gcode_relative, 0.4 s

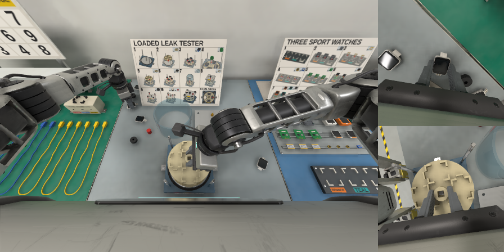R 238 -3 122, 0 37 -93, 100 1 0, 28. L 565 310 21, -1 0 -100, 88 47 -1, 33. Base. Head 0 58. Camera 109 0 527, 53 0 -85, 0 -100 0

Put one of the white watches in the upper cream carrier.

T1 G91 G1 X0.1 Y0.0 Z-11.8 A0.0 B0.0 C0.0 S0.3
T2 G91 G1 X0.0 Y0.0 Z0.0 A0.0 B0.0 C0.0 S0.4
